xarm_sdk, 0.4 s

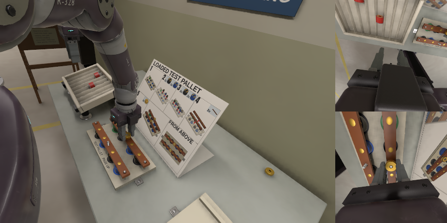R 390 134 65, -1 0 -100, 99 14 -1, 28. L 318 442 266, 1 0 -100, 0 -100 0, 40. Base. Camera 192 -302 514, 54 61 -57, 79 -60 11
right.set_servo_cartesian([390.5, 133.7, 64.9, -179.6, -0.3, 97.9])
right.set_gripper_position(257)
left.set_servo_cartesian([318.0, 441.8, 265.8, 180.0, -0.5, 0.2])
left.set_gripper_position(363)
base.move(0.0, 0.0, 0.0)

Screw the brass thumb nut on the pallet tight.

right.set_servo_cartesian([399.0, 134.7, 66.5, -180.8, -0.4, 82.8])
right.set_gripper_position(3)
left.set_servo_cartesian([319.4, 441.7, 265.4, 180.0, -0.4, 0.2])
base.move(-0.1, -0.1, 0.0)
